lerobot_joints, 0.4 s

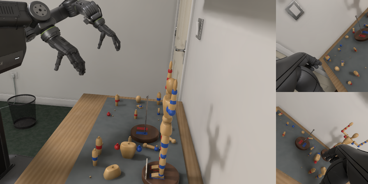R joints 131 53 -116 112 -97 68 -120, 529 -206 294, 0 0 -100, 100 0 0, 81, tips 13 -10 103, 18 89 104, 3 90 105, -11 90 102, -24 88 86. L joints 129 49 -115 108 84 -67 60, 547 196 297, 0 0 -100, -100 0 0, 81, tips 13 10 103, 18 -89 104, 3 -90 105, -11 -90 102, -24 -88 86. Torso joints 637. Base. Camera 890 -928 538, -14 92 -38, 98 18 6
{"right_j1.pos": 130.6, "right_j2.pos": 52.8, "right_j3.pos": -115.6, "right_j4.pos": 112.3, "right_j5.pos": -97.0, "right_j6.pos": 68.1, "right_j7.pos": -119.7, "right_grip.pos": 100, "right_thumb_x.pos": 12.5, "right_thumb_y.pos": -10.3, "right_thumb_z.pos": 103.3, "right_index_x.pos": 17.8, "right_index_y.pos": 89.0, "right_index_z.pos": 104.3, "right_middle_x.pos": 3.3, "right_middle_y.pos": 89.6, "right_middle_z.pos": 105.3, "right_ring_x.pos": -10.6, "right_ring_y.pos": 89.9, "right_ring_z.pos": 102.2, "right_little_x.pos": -23.7, "right_little_y.pos": 87.8, "right_little_z.pos": 85.8, "left_j1.pos": 129.1, "left_j2.pos": 49.2, "left_j3.pos": -114.9, "left_j4.pos": 107.9, "left_j5.pos": 83.8, "left_j6.pos": -67.4, "left_j7.pos": 59.8, "left_grip.pos": 100, "left_thumb_x.pos": 12.6, "left_thumb_y.pos": 10.3, "left_thumb_z.pos": 103.3, "left_index_x.pos": 17.7, "left_index_y.pos": -89.0, "left_index_z.pos": 104.3, "left_middle_x.pos": 3.3, "left_middle_y.pos": -89.5, "left_middle_z.pos": 105.2, "left_ring_x.pos": -10.5, "left_ring_y.pos": -90.1, "left_ring_z.pos": 102.1, "left_little_x.pos": -23.7, "left_little_y.pos": -87.9, "left_little_z.pos": 85.7, "t1.pos": 636.6, "forward.pos": 0.0, "left.pos": 0.0, "turn_left.pos": 0.0}

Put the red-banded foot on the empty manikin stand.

{"right_j1.pos": 130.2, "right_j2.pos": 52.2, "right_j3.pos": -115.7, "right_j4.pos": 111.5, "right_j5.pos": -96.9, "right_j6.pos": 67.8, "right_j7.pos": -119.9, "right_grip.pos": 100, "right_thumb_x.pos": 12.5, "right_thumb_y.pos": -10.3, "right_thumb_z.pos": 103.3, "right_index_x.pos": 17.8, "right_index_y.pos": 89.0, "right_index_z.pos": 104.3, "right_middle_x.pos": 3.3, "right_middle_y.pos": 89.6, "right_middle_z.pos": 105.3, "right_ring_x.pos": -10.6, "right_ring_y.pos": 89.9, "right_ring_z.pos": 102.2, "right_little_x.pos": -23.7, "right_little_y.pos": 87.8, "right_little_z.pos": 85.8, "left_j1.pos": 128.7, "left_j2.pos": 48.9, "left_j3.pos": -114.9, "left_j4.pos": 107.1, "left_j5.pos": 84.0, "left_j6.pos": -67.1, "left_j7.pos": 59.2, "left_grip.pos": 100, "left_thumb_x.pos": 12.6, "left_thumb_y.pos": 10.3, "left_thumb_z.pos": 103.3, "left_index_x.pos": 17.7, "left_index_y.pos": -89.0, "left_index_z.pos": 104.3, "left_middle_x.pos": 3.3, "left_middle_y.pos": -89.5, "left_middle_z.pos": 105.2, "left_ring_x.pos": -10.5, "left_ring_y.pos": -90.1, "left_ring_z.pos": 102.1, "left_little_x.pos": -23.7, "left_little_y.pos": -87.9, "left_little_z.pos": 85.7, "t1.pos": 636.6, "forward.pos": 8.8, "left.pos": 3.5, "turn_left.pos": -0.5}
